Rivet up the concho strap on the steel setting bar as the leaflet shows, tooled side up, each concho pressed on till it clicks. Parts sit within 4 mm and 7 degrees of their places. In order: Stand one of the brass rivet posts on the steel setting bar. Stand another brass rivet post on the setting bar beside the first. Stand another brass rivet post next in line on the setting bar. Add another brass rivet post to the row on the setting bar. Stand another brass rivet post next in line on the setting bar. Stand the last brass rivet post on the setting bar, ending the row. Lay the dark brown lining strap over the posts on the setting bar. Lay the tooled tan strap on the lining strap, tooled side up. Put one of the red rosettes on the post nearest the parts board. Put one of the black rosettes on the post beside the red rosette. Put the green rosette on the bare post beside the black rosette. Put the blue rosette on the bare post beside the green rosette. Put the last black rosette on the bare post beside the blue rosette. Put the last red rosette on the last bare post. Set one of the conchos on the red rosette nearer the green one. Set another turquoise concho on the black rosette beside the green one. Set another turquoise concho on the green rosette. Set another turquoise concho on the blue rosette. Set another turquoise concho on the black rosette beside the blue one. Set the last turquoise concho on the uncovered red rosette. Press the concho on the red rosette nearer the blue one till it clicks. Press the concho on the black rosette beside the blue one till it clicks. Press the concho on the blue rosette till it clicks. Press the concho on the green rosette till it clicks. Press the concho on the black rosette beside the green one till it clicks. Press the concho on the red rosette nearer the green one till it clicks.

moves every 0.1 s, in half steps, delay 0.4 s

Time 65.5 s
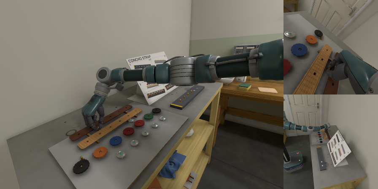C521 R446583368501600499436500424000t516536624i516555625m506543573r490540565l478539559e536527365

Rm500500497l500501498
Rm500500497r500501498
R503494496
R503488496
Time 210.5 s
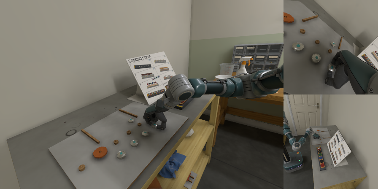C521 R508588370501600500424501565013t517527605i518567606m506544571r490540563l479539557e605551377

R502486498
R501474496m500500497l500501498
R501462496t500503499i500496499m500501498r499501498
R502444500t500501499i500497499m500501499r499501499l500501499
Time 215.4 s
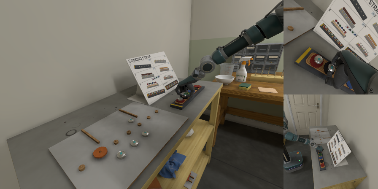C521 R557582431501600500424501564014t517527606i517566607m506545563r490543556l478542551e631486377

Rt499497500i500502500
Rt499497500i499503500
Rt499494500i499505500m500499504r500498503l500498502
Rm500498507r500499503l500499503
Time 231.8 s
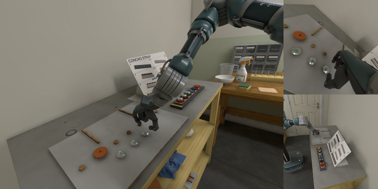C521 R497579357501600499424501565024t516520607i516574608m506543574r490540566l479539559e568478380

hold
hold
R501512494
R499524492
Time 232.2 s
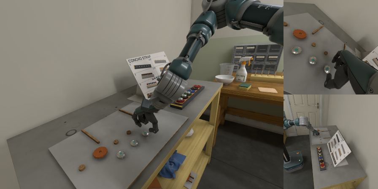C521 R497581357500600499424501565024t516520607i516574608m506543574r490540566l479539559e568479380

R499528492502498500500
R499524496
R502518498
R502510498
R502504498
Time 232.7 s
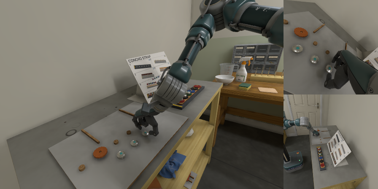C521 R497585356500600499424501565024t516520607i516574608m506543574r490540566l479539559e566481380

R502504498
hold
hold
Rt501504500i501495501
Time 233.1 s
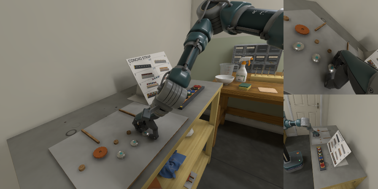C521 R497588356500600500423500564024t516520606i516574607m506543574r490540566l479539559e564484381

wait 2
Rt500502500i500495500
Rt500503500
Ri500495500
R503504496t501503500i501495500
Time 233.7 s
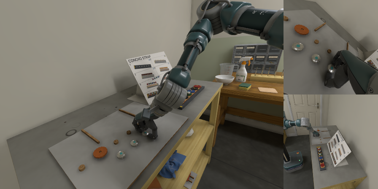C521 R496588357500600500423500564020t517523606i517572607m506543574r490540566l479539559e564484381

hold
Rt501503500i500500501
Rt500500499i500499500
Rt500503499i500496499m500500498r500500498l500500498
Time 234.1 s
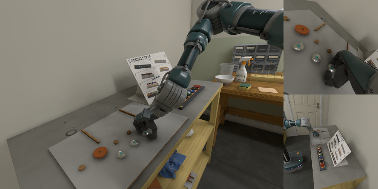C521 R497588356500600500423500564016t517525606i517568607m506543574r490540566l479539559e564484381

Rt501504498i501494498m500500497r500500497
Rm500500497l501500497
Rt501505499i501494499m500500497r500500497
Rm500500497r500500497l501501498
Rt500505499m500500497l500500498
Rm500500497r499500497l500500498
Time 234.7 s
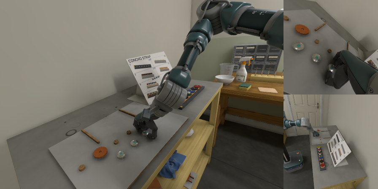C521 R497588356500600500423500564013t517526606i518566607m506543572r491540564l479539558e564484381

Rt500502499i500497499m500500499r500500499l500500499
Rt500499500i500499500m500500502r500500501l500500501
Ri500501500
Rt500498500i500502500
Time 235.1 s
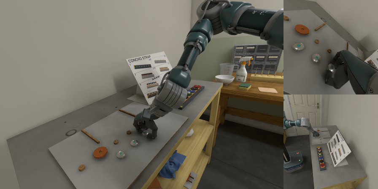C521 R497588356500600500423500564013t517527606i518566607m506543568r491540561l479540555e564484381

Rt500497500i500503500
Rt500496501i500504501
Rt499493501i499507501m500500502r500500502l500500502
Rt499492501i498508501m500500503l500499502
Rt499493501i498508501m500500504r500500502l500499502
Rt501494501i499506502r500500502l500500502
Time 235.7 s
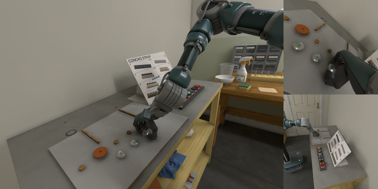C521 R497588356500600500423500564015t517526605i518568606m506543569r491540561l479540555e564484381

R502504498t500497501i499502501m500500502r500500503l500500502
Rt501500500i500499500
R504500497t500503499i500496499m500500498r499501499l501500499
R504490497t501505499i501493499m500500497r500500497l501501497
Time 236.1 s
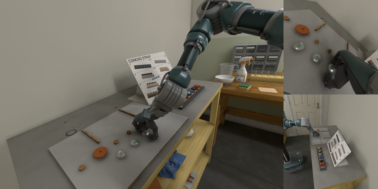C521 R497588356500600500423500564024t516520606i516574607m506543572r491540563l478539557e564484381

R502478498t500505499m500500497r500500497
R501470496t500498501i500503501m500500502r500500502l500500502
R501474496r500500502l500500502
R500482498i499504501r500500502
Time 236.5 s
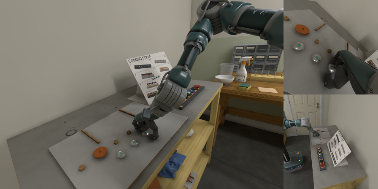C521 R497588356501600500423501564023t516521606i517573606m506543573r490540565l479539558e564484381

R500490498r500500501l500500501
R500494498
hold
hold
